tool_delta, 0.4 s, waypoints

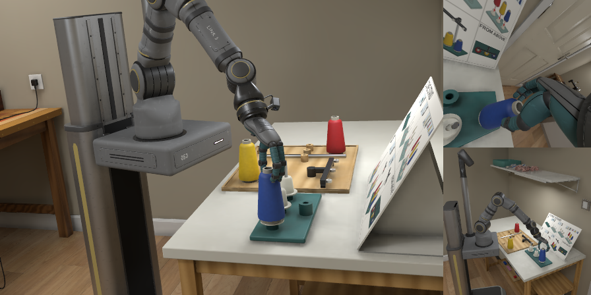R 70 349 1051, -5 100 -2, 38 0 -93, 44, tips 12 10 105, 18 66 105, 3 68 105. Base. Camera 1246, -2 26 96, 100 9 0

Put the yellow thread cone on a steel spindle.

R506450439501501513518t500491500i500510500m500508500 B499500500
